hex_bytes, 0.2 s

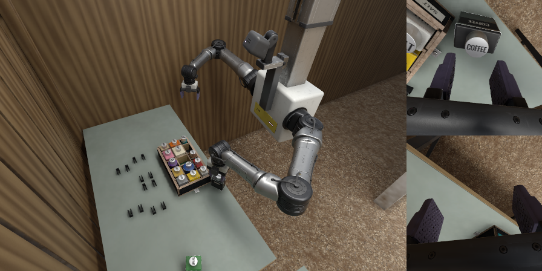R -84 788 1183, 0 100 0, 98 0 -18, 94. L 71 840 593, 0 100 0, 87 0 -49, 48. Camera 961, 0 70 72, 100 0 0

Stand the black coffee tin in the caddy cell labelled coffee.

8008008008008008000008707F98868008008007DA
